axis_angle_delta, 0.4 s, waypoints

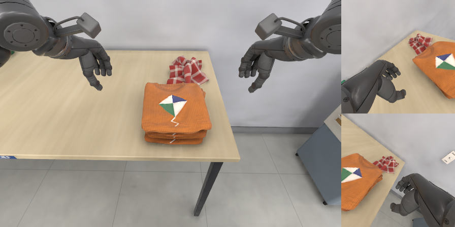R 543 -204 201, 9 10 -99, 99 8 9, 43, tips 15 18 125, 21 76 126, 4 76 125, -12 76 122, -27 79 110. L 555 185 199, 8 -10 -99, -99 9 -9, 44, tips 15 -18 124, 21 -76 125, 4 -76 125, -13 -76 122, -28 -79 110. Base. Head 0 35. Camera 170 0 456, 70 0 -71, 0 -100 0

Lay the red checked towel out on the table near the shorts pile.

right position: 0.6 -0.6 0.3; rotation: -0.78 0.40 -0.48 0.8; gripper: 4.3; thumb: 0.0 0.0 0.0; index: 0.0 0.0 0.0; middle: 0.0 0.0 0.1; little: 0.0 -0.1 0.0
left position: 0.6 0.6 0.2; rotation: 0.75 0.39 0.54 0.9; gripper: 4.4; thumb: 0.0 0.0 0.0; index: 0.0 0.0 0.0; middle: 0.0 0.1 0.0; ring: 0.0 0.0 0.0; little: 0.0 0.1 0.0
base: 0.0 0.0 0.0
